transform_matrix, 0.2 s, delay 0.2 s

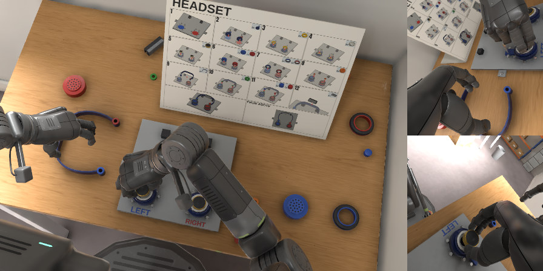R 286 2 62, 0 0 -100, -38 93 0, 25, tips 15 27 125, 23 67 126, 7 67 126, -10 43 55, -22 42 51. L 338 171 102, 0 0 -100, -65 76 0, 61, tips 15 -9 125, 24 -85 126, 6 -84 126, -10 -40 66, -21 -39 60. Base. Camera 55 -177 1083, 35 7 -93, 21 -98 1
right matrix: -0.926 -0.379 -0.001 0.286 -0.379 0.926 0.001 0.002 0.000 0.001 -1.000 0.062; gripper: 0.025; thumb: 0.015 0.027 0.125; index: 0.023 0.067 0.126; middle: 0.007 0.067 0.126; ring: -0.010 0.043 0.055; little: -0.022 0.042 0.051
left matrix: -0.760 -0.650 -0.001 0.338 -0.650 0.760 0.000 0.171 0.001 0.000 -1.000 0.102; gripper: 0.061; thumb: 0.015 -0.009 0.125; index: 0.024 -0.085 0.126; middle: 0.006 -0.084 0.126; ring: -0.010 -0.040 0.066; little: -0.021 -0.039 0.060
base: 0.000 0.000 0.000

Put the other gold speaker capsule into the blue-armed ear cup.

right matrix: -0.926 -0.378 -0.001 0.286 -0.378 0.926 0.000 0.002 0.001 0.001 -1.000 0.051; gripper: 0.011; thumb: 0.015 0.036 0.123; index: 0.023 0.062 0.125; middle: 0.006 0.062 0.124; ring: -0.010 0.044 0.055; little: -0.021 0.042 0.051
left matrix: -0.760 -0.650 -0.001 0.338 -0.650 0.760 0.000 0.171 0.001 0.001 -1.000 0.102; index: 0.024 -0.084 0.126
